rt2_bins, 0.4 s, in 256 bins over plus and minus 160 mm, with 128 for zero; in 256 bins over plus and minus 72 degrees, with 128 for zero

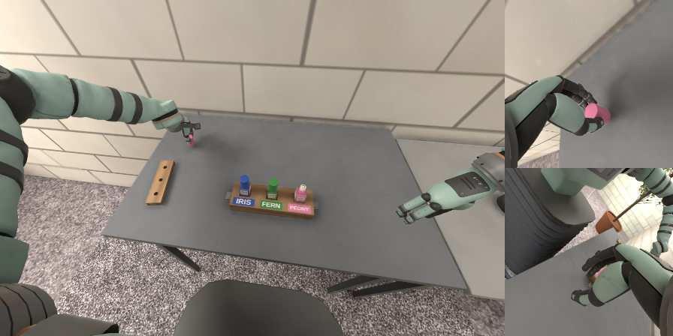R 328 -288 172, 0 1 -100, -25 97 1, 34, tips 12 16 105, 20 62 105, 5 63 105. L 620 328 46, 0 0 -100, -96 -28 0, 19, tips 13 -24 104, 20 -56 105, 5 -55 105. Base. Head 8 45. Camera 133 11 523, 61 10 -78, 14 -99 -2

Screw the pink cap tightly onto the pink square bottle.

0 128 128 128 128 128 128 147 128 128 128 128 128 128 128 128 128 105 80 160 128 128 187 242 128 127 128 128 129 128 128 129 128 128 128 128 128 128
